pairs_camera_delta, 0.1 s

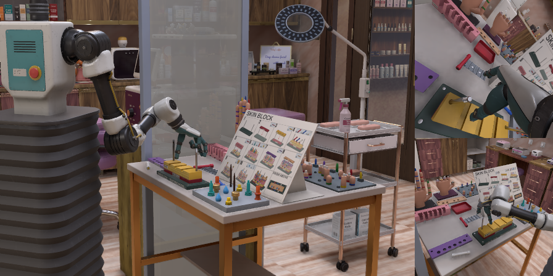R -69 68 2288, 3 99 12, 88 -8 46, 96, tips 15 -12 123, 24 104 125, 6 107 125, -10 40 66, -21 39 60. Base. Camera 588, 0 -98 -19

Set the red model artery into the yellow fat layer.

position x=+23 y=-3 z=+51 rotation rx=-2.5 ry=+1.8 rz=-1.1 thumb thumb_x=+0 thumb_y=+1 thumb_z=+0 index index_x=+0 index_y=+3 index_z=-1 middle middle_x=+0 middle_y=-1 middle_z=+0 little little_x=+0 little_y=+0 little_z=+0 | base forward=+0 left=+0 turn_left=+0.0
